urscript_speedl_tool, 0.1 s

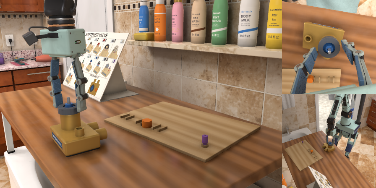R -190 192 678, 1 100 1, -86 0 51, 70. Base. Camera 302, 0 25 97, 100 2 0

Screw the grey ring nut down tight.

speedl(in_tool([0.000, 0.000, 0.000, 0.00, 0.00, 0.00]), a=5)
rq_move(166)
set_base([0.000, 0.000, 0.00])
